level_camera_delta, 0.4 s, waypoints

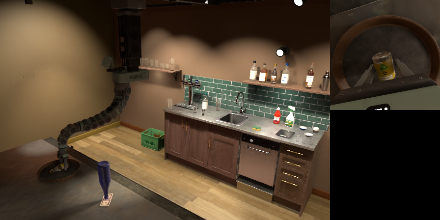R -904 1188 1981, -6 100 -6, 74 0 -67, 68. Base. Camera 1213, 0 32 95, 100 0 0

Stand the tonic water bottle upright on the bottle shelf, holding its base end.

R500500500500502500475 B500500500
